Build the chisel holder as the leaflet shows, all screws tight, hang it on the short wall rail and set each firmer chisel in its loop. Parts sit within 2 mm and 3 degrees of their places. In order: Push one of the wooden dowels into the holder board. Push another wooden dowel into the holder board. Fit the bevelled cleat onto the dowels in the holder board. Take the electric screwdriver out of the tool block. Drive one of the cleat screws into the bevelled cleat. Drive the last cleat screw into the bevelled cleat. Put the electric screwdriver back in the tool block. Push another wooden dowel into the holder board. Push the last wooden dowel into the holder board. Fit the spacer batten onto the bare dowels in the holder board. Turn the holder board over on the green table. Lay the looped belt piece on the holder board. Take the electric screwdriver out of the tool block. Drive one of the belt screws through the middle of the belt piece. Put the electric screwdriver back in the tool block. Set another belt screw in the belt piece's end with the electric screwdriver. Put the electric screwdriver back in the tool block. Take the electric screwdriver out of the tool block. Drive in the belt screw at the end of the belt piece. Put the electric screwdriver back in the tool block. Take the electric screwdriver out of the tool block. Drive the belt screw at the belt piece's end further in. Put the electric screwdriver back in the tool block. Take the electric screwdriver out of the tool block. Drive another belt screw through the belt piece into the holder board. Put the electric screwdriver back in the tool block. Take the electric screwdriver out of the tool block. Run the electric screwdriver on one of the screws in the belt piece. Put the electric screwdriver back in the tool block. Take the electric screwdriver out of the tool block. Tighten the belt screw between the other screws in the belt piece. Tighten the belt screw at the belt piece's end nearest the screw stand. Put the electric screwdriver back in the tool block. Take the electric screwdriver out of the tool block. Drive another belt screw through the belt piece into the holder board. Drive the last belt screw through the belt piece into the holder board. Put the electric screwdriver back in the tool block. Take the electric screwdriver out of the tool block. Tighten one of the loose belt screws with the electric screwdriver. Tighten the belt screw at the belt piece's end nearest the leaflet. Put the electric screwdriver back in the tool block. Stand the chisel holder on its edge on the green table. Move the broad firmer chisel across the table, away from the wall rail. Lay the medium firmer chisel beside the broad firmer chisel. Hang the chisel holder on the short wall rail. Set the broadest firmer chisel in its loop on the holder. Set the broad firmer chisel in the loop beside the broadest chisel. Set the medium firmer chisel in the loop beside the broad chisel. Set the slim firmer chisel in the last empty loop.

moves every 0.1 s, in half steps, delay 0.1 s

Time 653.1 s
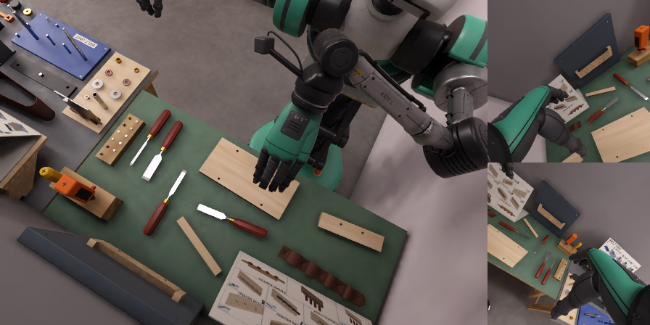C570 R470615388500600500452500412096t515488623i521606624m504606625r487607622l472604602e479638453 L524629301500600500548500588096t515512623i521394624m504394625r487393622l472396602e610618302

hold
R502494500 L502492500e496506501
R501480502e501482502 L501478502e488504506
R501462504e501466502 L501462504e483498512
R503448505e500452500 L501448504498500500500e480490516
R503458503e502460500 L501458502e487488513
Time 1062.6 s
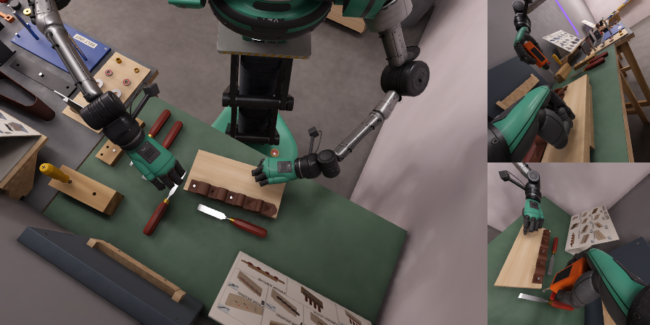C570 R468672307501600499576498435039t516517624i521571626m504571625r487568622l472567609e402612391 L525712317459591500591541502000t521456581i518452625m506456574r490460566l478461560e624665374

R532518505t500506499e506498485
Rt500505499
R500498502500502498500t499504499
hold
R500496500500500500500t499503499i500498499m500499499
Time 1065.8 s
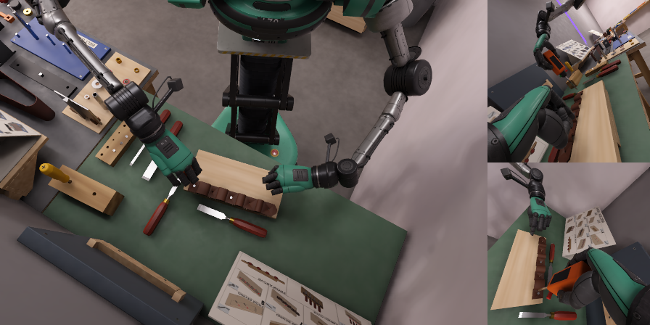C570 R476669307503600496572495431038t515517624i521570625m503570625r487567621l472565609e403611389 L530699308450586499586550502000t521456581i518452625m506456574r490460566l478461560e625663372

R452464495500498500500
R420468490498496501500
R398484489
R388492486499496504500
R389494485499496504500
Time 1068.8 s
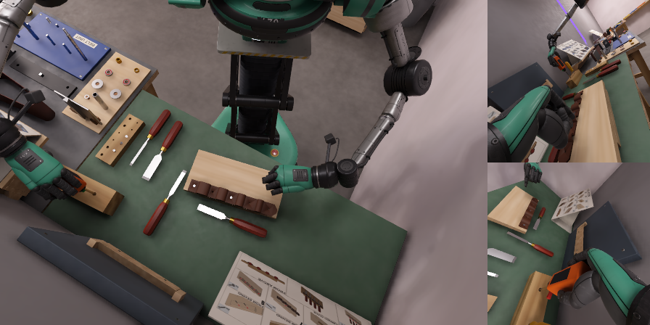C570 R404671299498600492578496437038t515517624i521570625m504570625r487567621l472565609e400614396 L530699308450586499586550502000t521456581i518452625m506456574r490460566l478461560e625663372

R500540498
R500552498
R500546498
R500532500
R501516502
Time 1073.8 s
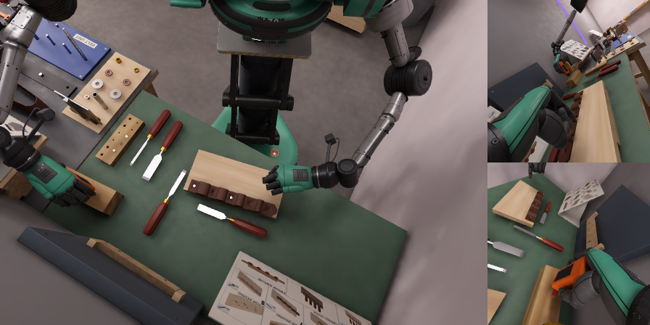C570 R403687299501600500578499437037t516522624i521574625m504574625r487570622l473569609e403617389 L530699308450586499586550502000t521456581i518452625m506456574r490460566l478461560e625663372

Rt499504499i500494499m500496499r500499500
R498480501t499502500i500495499m500497499
R500442502m500495499
R500410500t499505500i500492499m500494499
R500398502t500507499i500491499r500498499e495474513
R500418502e498476508
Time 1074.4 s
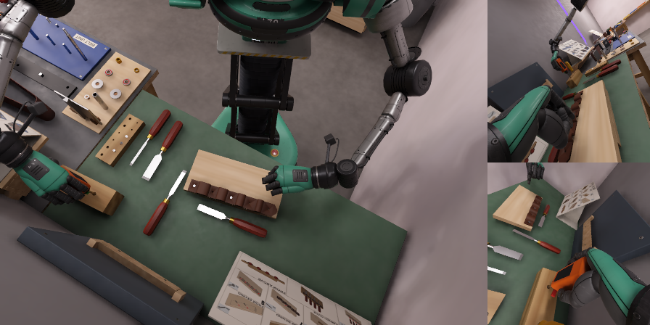C570 R403678299501600500578499437039t515520624i521574626m504573626r487570622l473569609e402615391 L530699308450586499586550502000t521456581i518452625m506456574r490460566l478461560e624663372

R500456500t499505499i499494499m500496499
Rt499504499i499496499m500498499r500501500
Rt499503500i500497499
Rt500502500
Rm500497499
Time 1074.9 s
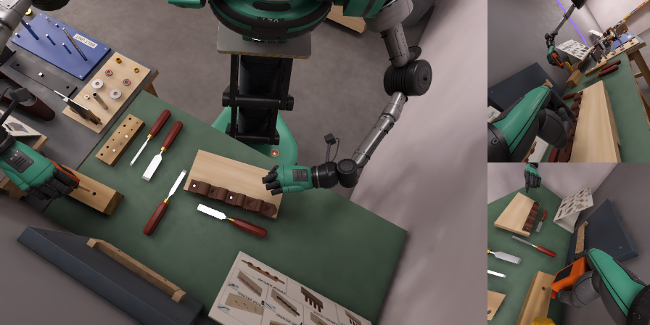C570 R403668299501600501578500437039t515519624i521573626m504573626r487570621l473569609e402612392 L530699308450586499586550502000t521456581i518452625m506456574r490460566l478461560e625663372

Rt500504499
Rt500506499m500497499l500499500
Rt500507499i500497500r500499500
R524498503500502500500t501509499i499496500
R566502507
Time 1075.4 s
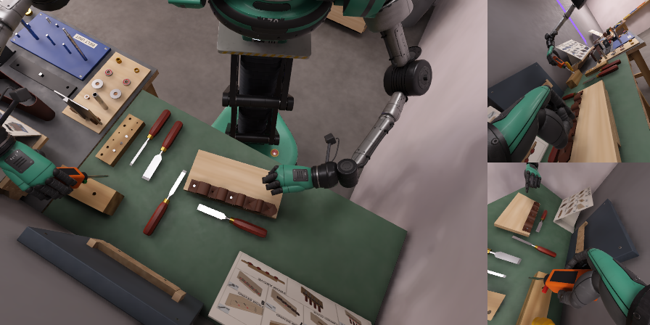C570 R403667299501600501578500437039t515518624i521572625m504571625r487571622l472568609e402612392 L530699308450586499586550502000t521456581i518452625m506456574r490460566l478461560e625663372

R598502512498504501500t500508499r500498499
R609504515496504501500t500506499
R609504515496504501500t500504500i500497499m501498500r500499500
R608506513498504500500
R608506513498504500500t499503500i500498500m500499500r501500500
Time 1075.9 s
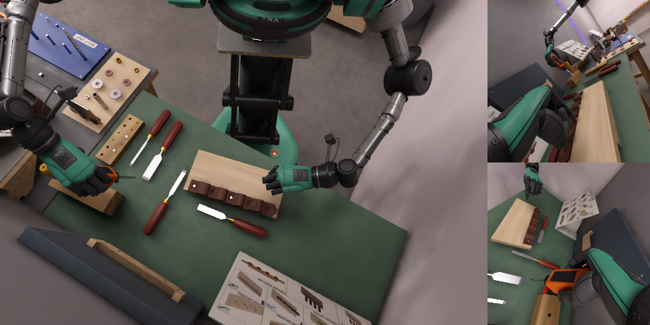C570 R426669302500600499576499434039t515518624i520572626m504571625r487570621l472568609e400613398 L530699308450586499586550502000t521456581i518452625m506456574r490460566l478461560e624663372

R608506511498504500500r501499500
R608506511498504500500e504492484
R608506511t500503499e505488477 Le498498501
R608506513498502500500e509488469 Le505496497
R608512513498504500500t500503500i500501500m500501500r500503500l500507500e511492461
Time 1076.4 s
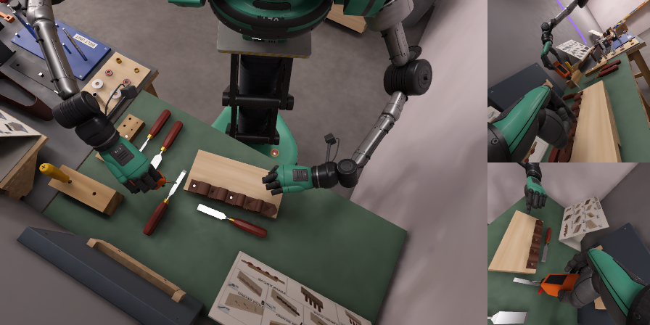C570 R454671304500600497573499432037t515518625i521570626m504571625r488570622l472568609e401612396 L530698308450586499586550502000t521456581i518452625m506456574r490460566l478461560e624662372

R596516510498504500500i500502499e513492460
R574524509498502500500
R543524508498502500500
R518512504
R504502501
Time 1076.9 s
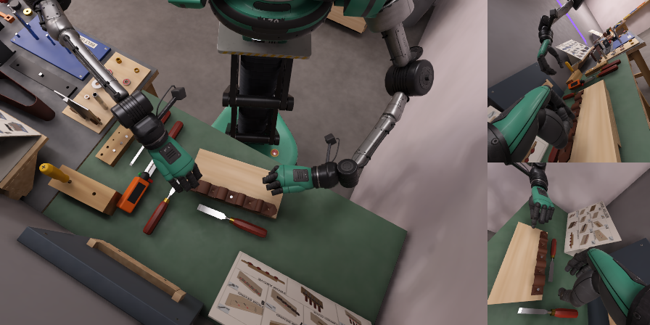C570 R475676306499600496572498430036t515521625i521572625m504572625r488572622l472574609e404611386 L530699308450586499586550502000t521456581i518452625m506456574r490460566l478461560e625662372

hold
hold
hold
Rt500499500i501502501
Rt500492501i501510502m500506501r500495498l500499500
Rt500480501i502522502m501517502r501478485l503485496
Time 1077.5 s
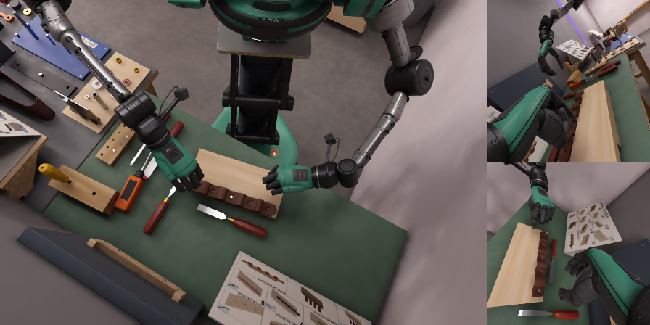C570 R476676306499600496571497430037t515521625i521574626m504572625r488572622l472574609e404611386 L530699308450586499586550502000t521456581i518452625m506456574r490460566l478461560e625662372

Rt500472500i502525500m502527501r502468464l506468480
Rt500475497i502521497m502526498r502475456l506468463
Ri501512497m502517498r501491466l501482459
Rr500500481l502497473
Rr500501492l501501491
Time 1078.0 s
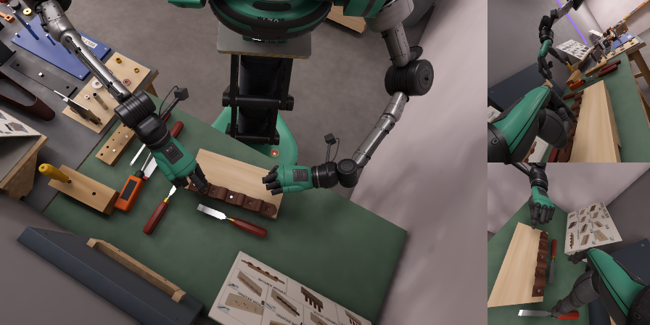C570 R476676306499600496571497430096t515489623i523603625m506605626r490539572l478538567e404611386 L530699308450586499586550502000t521456581i518452625m506456574r490460566l478461560e625662372

Rr500500498l501500498
R487504501500498500500t500509502i500496501m500496500r500501498l500500498
R455518500502488500500t500515502i500490501m500491500r500501499
R423534497502480500500t500516501i500488501m500489500
R406540497502478499500t500511500i500489500m500489500
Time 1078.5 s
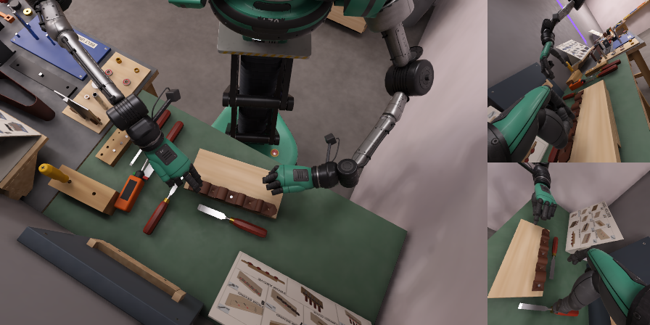C570 R470679306499600496575498434084t515499625i524597626m507600626r490540566l479539560e403612388 L531699308450586499586550502000t521456581i518452625m506456574r490460566l478461560e625662372

R404540496502478499500t500503500i500490500m500489500
R406540497502478500500t500503500i500496500m500495500
R409540495502476500500i500496500m500495500
R409538495502476500500t500506500i500499500m500499500r500500499
R409538495502478500500t500499500i500501500r500500499e506508485
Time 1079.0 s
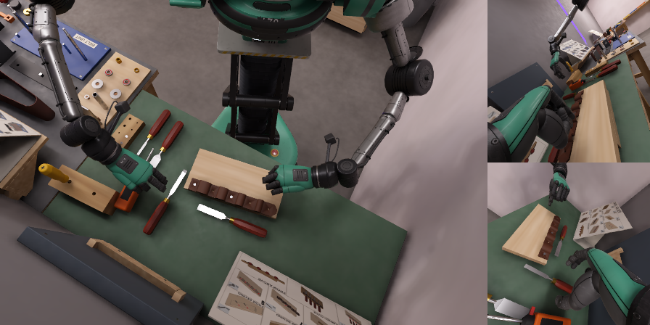C570 R446689306501600498587498450064t515508625i523586626m507587626r490540566l478539560e401616393 L530699308450586499586550502000t521456581i518452625m506456574r490460566l478461560e625662372

R411540496501478502500t500503500i500499500m500498500e508506473
R423544495501480502500t501512499i500493500m500492499r500500498l501501498
R448552496501486502500t500499500i500499500m500498500r500500501l501500500
R472552498502492500500t500496500i500501500m500501500r500500501
R490534500l500500501
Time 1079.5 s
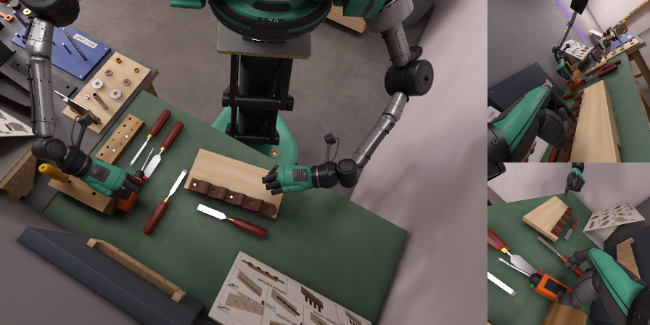C570 R427701305501600500594500465056t515513625i524584626m507583625r490540565l479539559e404619386 L530699308450586499586550502000t521456581i518452625m506456574r490460566l478461560e625662372

hold
hold
hold
hold
R497528497
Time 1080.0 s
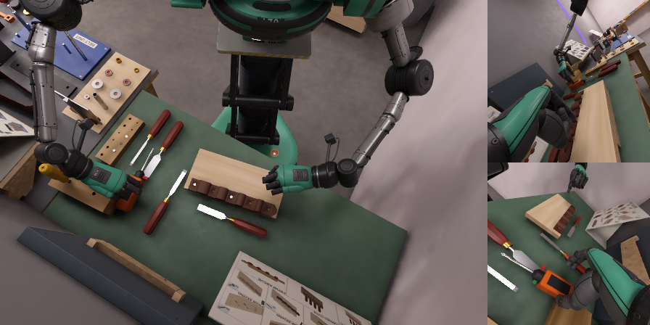C570 R426704305500600501594500466061t515509625i524585626m507585625r490540566l479539560e405621384 L530699308450586499586550502000t521456581i518452625m506456574r490460566l478461560e625662372

R495556495500502502500
R497568495
R500562498498502500500
R502550500
R501534502e509512486
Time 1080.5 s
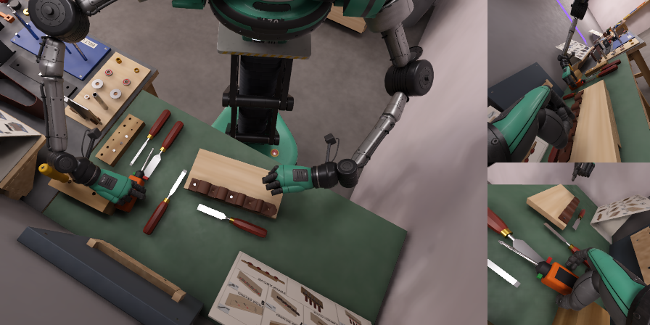C570 R426718304500600500593500464061t515509625i524585626m507585625r490540566l479539560e407627380 L530699308450586499586550502000t521456581i518452625m506456574r490460566l478461560e625662372

R500516502
hold
hold
R500500500
Rt500503500i500498500m500497500
Rt500505500i500496500m500495500
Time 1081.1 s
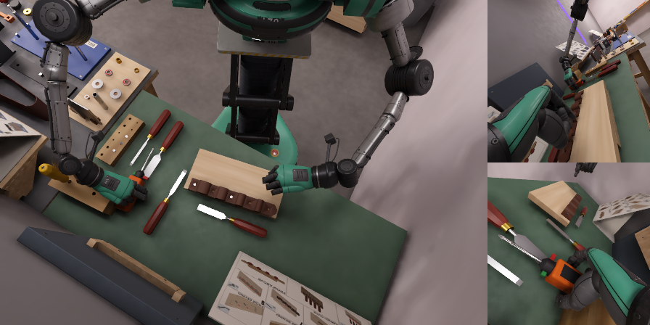C570 R426722304500600500593500464061t515509625i524585626m507585625r490540566l479539560e409628379 L530699308450586499586550502000t521456581i518452625m506456574r490460566l478461560e625662372

Rm500495500
Rt500504500i500496500m500495500
Rt500504500i500495500m500495500
Rt500504500i500495500m500495500
Rt500504500i500495500m500495500
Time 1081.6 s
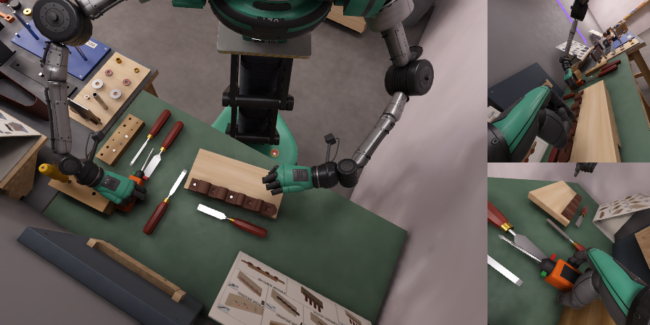C570 R426722304500600500593500464047t515515625i523578626m507577625r490540566l479539560e409628379 L530699308450586499586550502000t521456581i518452625m506456574r490460566l478461560e625662372

Rt500504500i500494500m500495500
Rt500504500i500494500m500495500
Rt500500499i500494500m500499500
Rt500505499i500497499m500497499
Rt501513498i499494498m499494498r500500498l500500498
Rt501520496i499491498m499491497r500500497l501500497
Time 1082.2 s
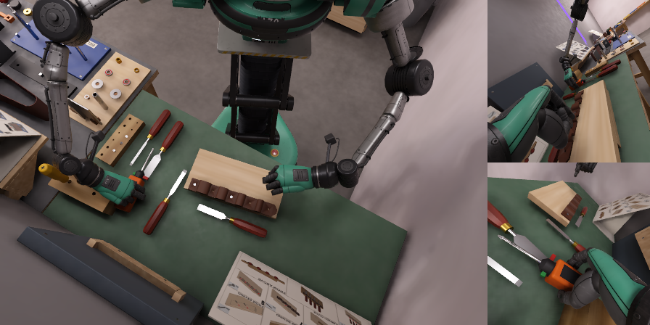C570 R426722304500600500593500464039t515518624i524572626m507572626r490540566l479539560e409628378 L530699308450586499586550502000t521456581i518452625m506456574r490460566l478461560e625662372

Rt501521496i499490498m499490497r500500497
Ri499489498m500489497r500500497l501501497
Rr500500497
Rr500500497l500500498
Rt502520495r500500497l500500498
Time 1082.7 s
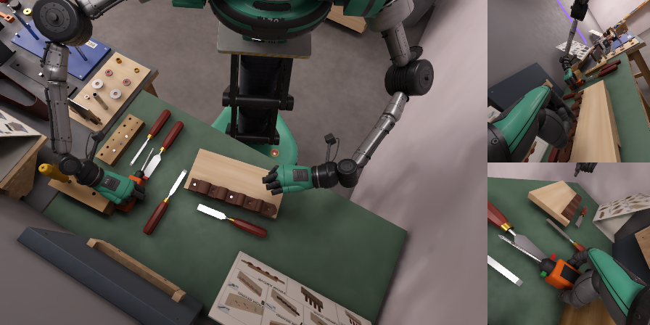C570 R426722304500600500593500464037t515520624i524572626m506572625r490540561l479540555e409628379 L530699308450586499586550502000t521456581i518452625m506456574r490460566l478461560e625662372

hold
Rr500501497l500501498
hold
hold
Rr500501499l500501498
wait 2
Rr499501499
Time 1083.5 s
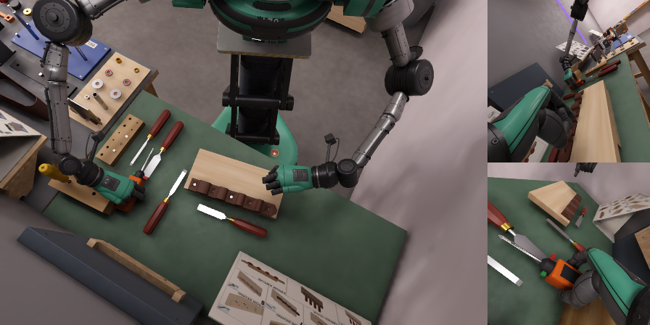C570 R426722304500600500593500464037t515520624i524572626m507572625r490542556l478541551e409628379 L530699308450586499586550502000t521456581i518452625m506456574r490460566l478461560e625662372

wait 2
R500492500
R500484498
R503470497
R507460496
R507452497
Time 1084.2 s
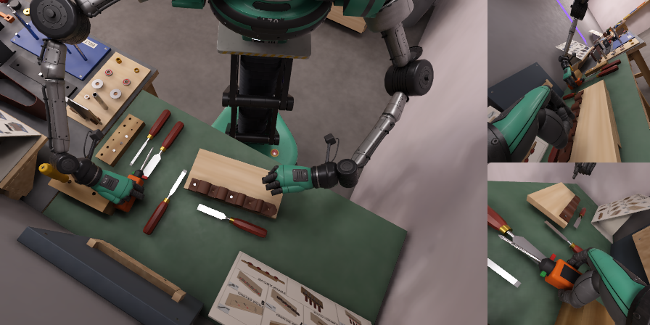C570 R426718304500600500593500464037t515520624i524572626m507572626r490542556l478542551e408627379 L530699308450586499586550502000t521456581i518452625m506456574r490460566l478461560e625662372

R505450497
R504466499
R502486500
hold
hold
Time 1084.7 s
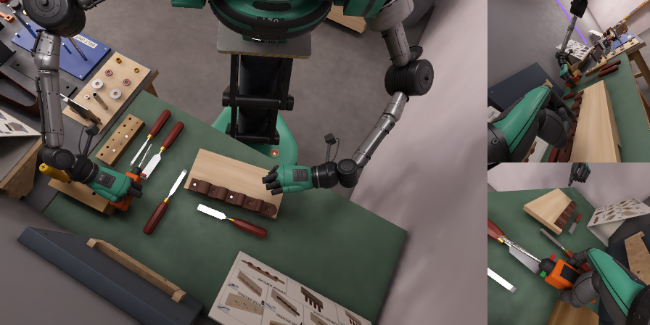C570 R427710303500600500593500464037t515520624i524572626m507572626r490542556l478542551e406624382 L530699308450586499586550502000t521456581i518452625m506456574r490460566l478461560e625662372

hold
R514464493
R528432484
R545412475498500501500e496464501
R553410475497502505500
R546398480492502506500
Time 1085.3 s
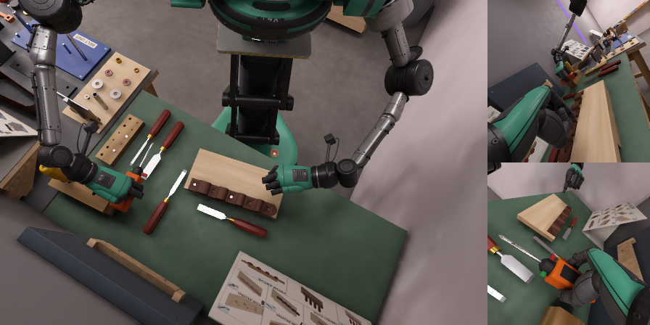C570 R432700300500600499593500464037t515520624i524571626m507572626r490542556l478542551e405619382 L530699308450586499586550502000t521456581i518452625m506456574r490460566l478461560e625662372

R529388488490504508500
R511384496488506509500
R500386500482508514500
R489406504478510517500
R480430506473510520500
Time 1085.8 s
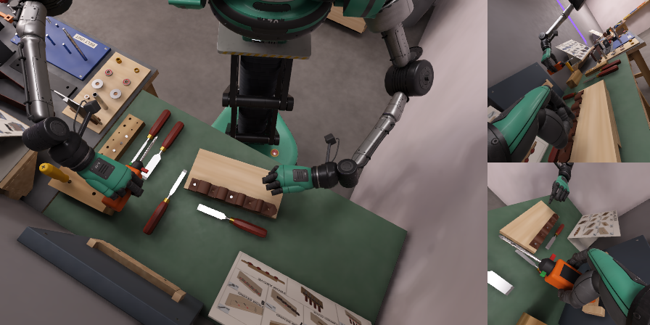C570 R438672297491599489591504460037t515520624i524571626m507572626r490542556l478542551e402612390 L530699308450586499586550502000t521456581i518452625m506456574r490460566l478461560e625662372

R472454506470512522500
R468470505470512524500
R466484506472512524500
R463492508472512524500
R463496508470512524500
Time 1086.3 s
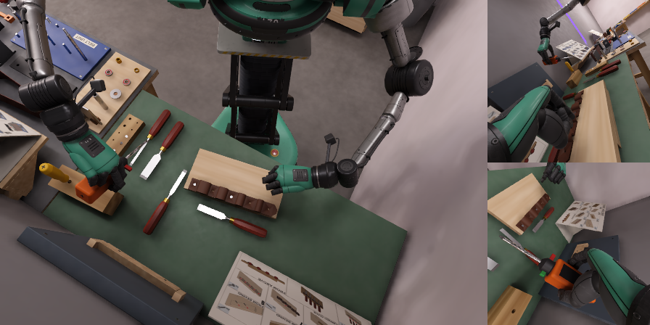C570 R430660297469589467585511448037t516520624i524572626m507572626r490542556l478542551e399613403 L530699308450586499586550502000t521456581i518452625m506456574r490460566l478461560e625663372

R463500508470512524500
R463502508470512524500t500520495r500501500
R464502506472512524500
R464502506472512524500
R464502506470512524500
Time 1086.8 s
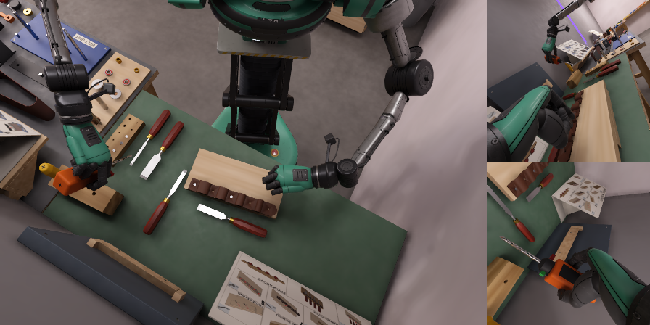C570 R419660298447569450576513436037t516520624i524572626m507572625r490543556l478542551e398617415 L530699308450586499586550502000t521456581i518452625m506456574r490460566l478461560e625663372

R466502504470512524500e503516530
R470504503469512526500e503516523
R473504502469512526500e503512513
R475500500469512526500
R478502499470512524500
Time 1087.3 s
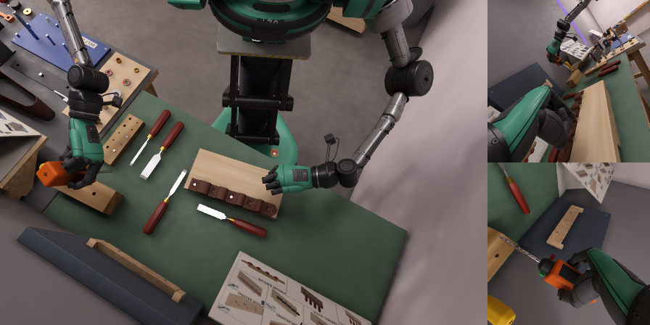C570 R410660299429540443566509425037t516520624i524572626m507572625r490543556l478542551e399620421 L530699308450586499586550502000t521456581i518452625m506456574r490460566l478461560e625663372

R480504497470512524500e497492477
R482502496469512526500t499520495i499489497e496486464
R485506494472512524500
R489516495475510521500
R490524498479508518500
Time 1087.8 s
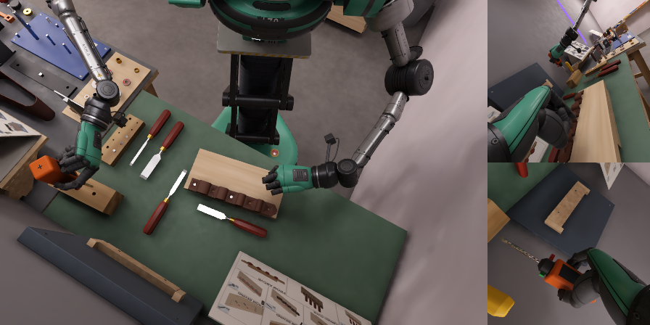C570 R404661298417509445556501417037t516520624i524571625m507571625r490543556l478542551e398619415 L530699308450586499586550502000t521456581i518452625m506456574r490460566l478461560e625662372

R496520499487504511500
hold
hold
R500498502
hold
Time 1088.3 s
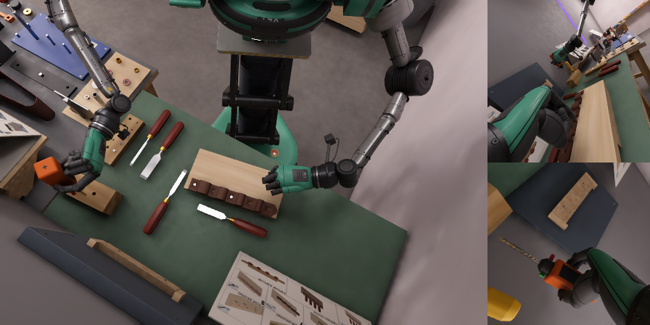C570 R402664298415496447553497415037t515520624i524571625m507571625r490543556l478542551e399619408 L530699308450586499586550502000t521456581i518452625m506456574r490460566l478461560e625662372

hold
hold
R501514502506500493500
R503526505511500488500
R503520505509500490500
hold
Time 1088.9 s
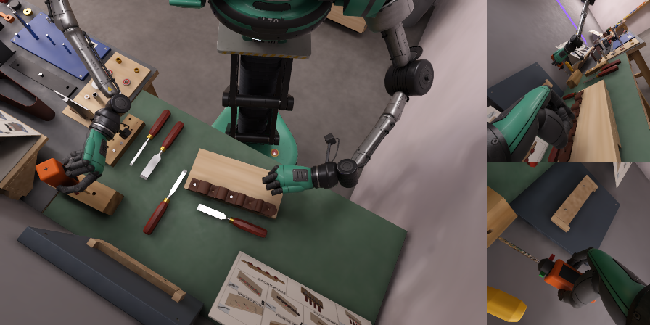C570 R403667298415502447553498415037t515520624i524571625m507571625r490543556l478542551e399619408 L530699308450586499586550502000t521456581i518452625m506456574r490460566l478461560e625662372

hold
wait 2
R500506500
R500512500
R500516500
R500512500
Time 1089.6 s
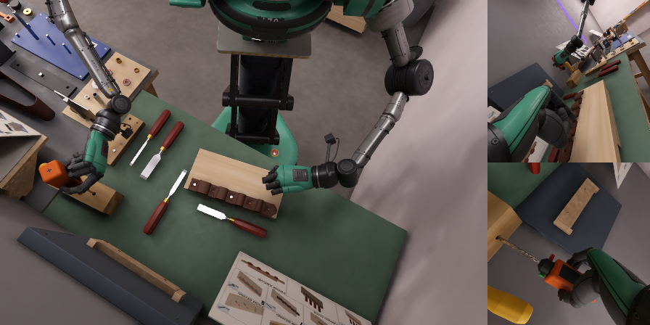C570 R403670298415504448552499415037t515520624i524571625m507571625r490543556l478542551e399619407 L530699308450586499586550502000t521456581i518452625m506456574r490460566l478461560e625662372

R502508500
hold
hold
hold
R500518502e504510491
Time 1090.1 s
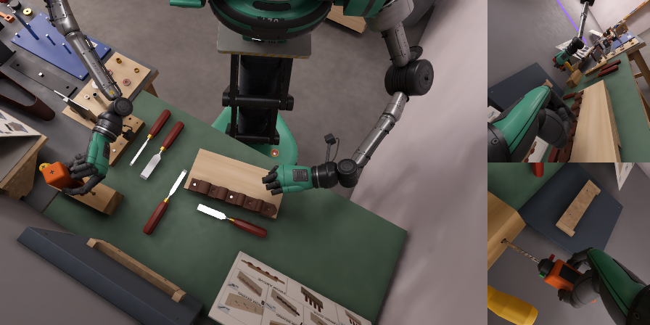C570 R403672298415504447553499415037t515520624i524571625m507571625r490543556l478542551e399619405 L530699308450586499586550502000t521456581i518452625m506456574r490460566l478461560e625662372

R500538502e505516481
R500552500
R500546498
R502534500
R501518502
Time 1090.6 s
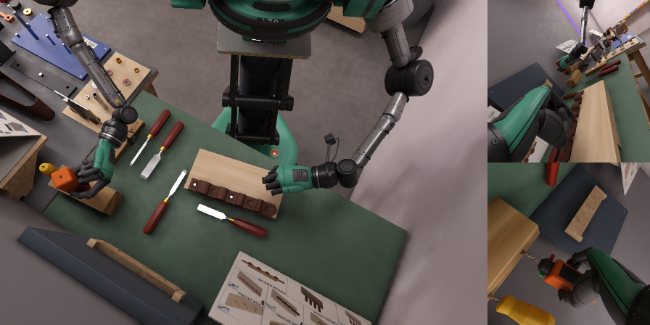C570 R402683298415504447553499415037t515520624i524571625m507571625r490543556l478542551e400622400 L530699308450586499586550502000t521456581i518452625m506456574r490460566l478461560e625662372

R502510500
R502508500
R500506500
hold
hold
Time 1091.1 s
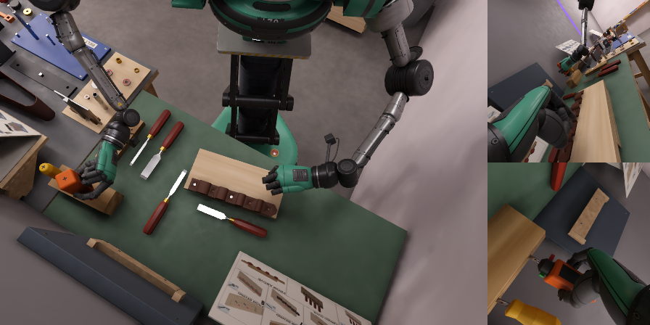C570 R402685298415504447553499415037t515520624i524571625m507571625r490543556l478542551e400623398 L530699308450586499586550502000t521456581i518452625m506456574r490460566l478461560e625662372

R501496502
hold
R500498500t500515497i499492498m500492497
Rt500505499i500497499m500497499
Rt500499500i500501500m500501500
Ri500501500m500502500
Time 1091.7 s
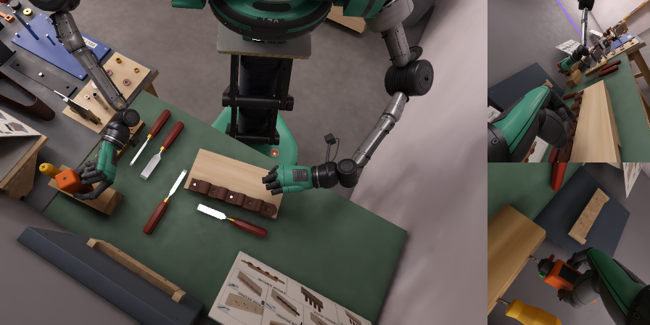C570 R402685298415504447553499415039t516518624i524572625m507572625r490543556l478542551e400623398 L530699308450586499586550502000t521456581i518452625m506456574r490460566l478461560e625662372

Rt499499500i500502500m500502500
Rt499498500i500502500m500502500
Rt499495500i500506500m500506500r500499501l500499501
Rt500490500i500511500m499511500r500500503
Rt500491500i500512500m499512500r500498506l500499504
Rr500499503
Rr500497504l501499506
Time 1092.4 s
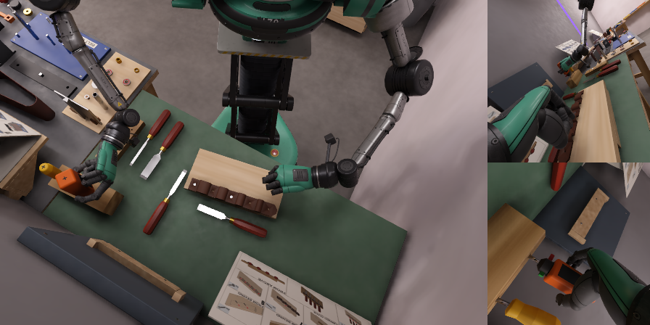C570 R402685298415504447553499415060t515509624i524584625m506584625r490542559l478540552e400623398 L530699308450586499586550502000t521456581i518452625m506456574r490460566l478461560e625662372

Rr500498504
Rl501499504
hold
Rr500501501
Rr500501501
hold
R503498503
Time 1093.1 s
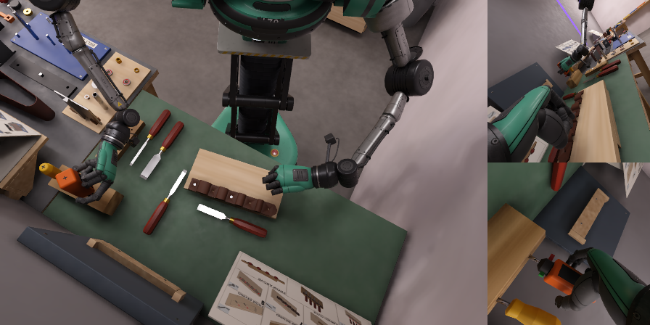C570 R402685298415504447553499415066t515506624i524587625m506588625r490540565l479539559e400623398 L530699308450586499586550502000t521456581i518452625m506456574r490460566l478461560e625662372

R518498512
R532494522
R545478529
R549464530
R532470522
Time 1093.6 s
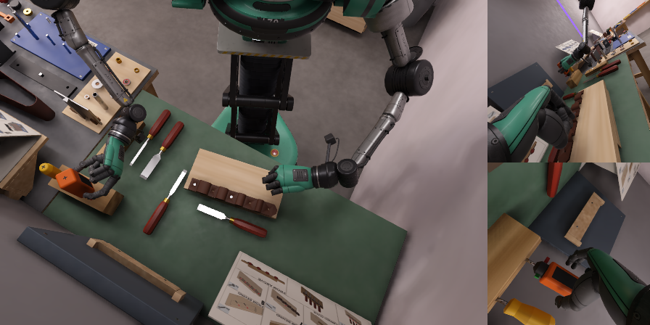C570 R408684302415504447553499415066t515506624i524587625m506588625r490540566l479539560e400623400 L530699308450586499586550502000t521456581i518452625m506456574r490460566l478461560e625662372

hold
R500498500
hold
hold
hold
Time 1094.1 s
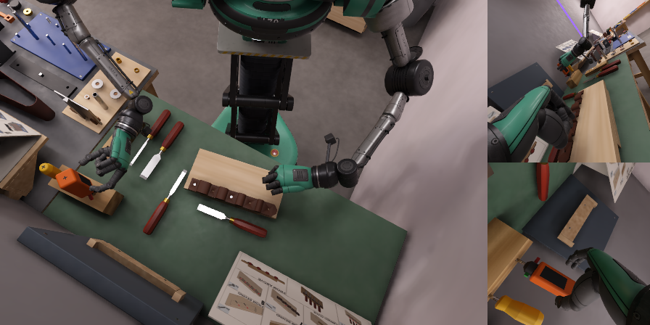C570 R413680304415504447553499415066t515506624i524587625m506588625r490540566l479539560e400622402 L530699308450586499586550502000t521456581i518452625m506456574r490460566l478461560e625662372

hold
Ri499501500
Rt500496501i499506501m500503501r500499505l500500501
Rt500489501i498509501m499509501r499501525l501498514
Rt500485499i498514499m498515500r497526550l499510538
Rt500487498i498512498m498515499r498561548l493542546
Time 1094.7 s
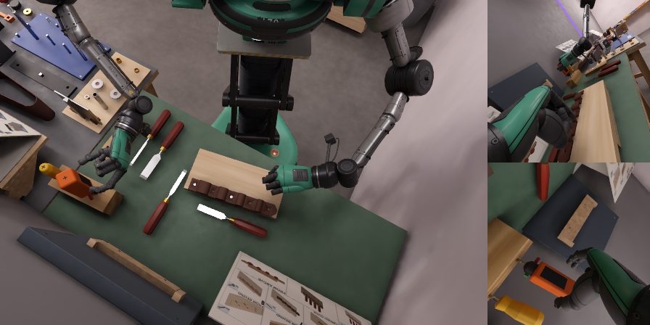C570 R413680304415504447553499415077t515501625i523594626m506592626r490538575l479537564e400622402 L530699308450586499586550502000t521456581i518452625m506456574r490460566l478461560e625662372

Rr499560526l492562527
Rr500533505l495549504
Rr500514498l499525493
Rr500508499l500510495
Rr500506499
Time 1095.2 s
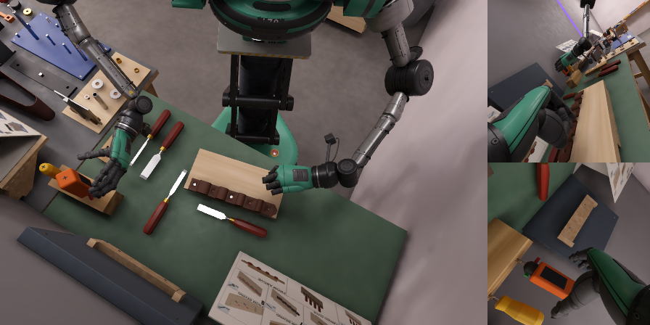C570 R413680304415504447553499415096t515488623i521606624m504606625r488601623l472599605e400622402 L530699308450586499586550502000t521456581i518452625m506456574r490460566l478461560e625662372

R498496500503500497500t500509501i500493501m500496500r500496500l500497502
R497488497510500484500i500487501m500490500r500488500l501492504
R493478496517500471500t500508501i500488501m500488500
R493476496522500466500t500506500i500495500m500490500r500496500l500494503
R493476496522500466500t500505500i500498500m500495500r500496500l500499501
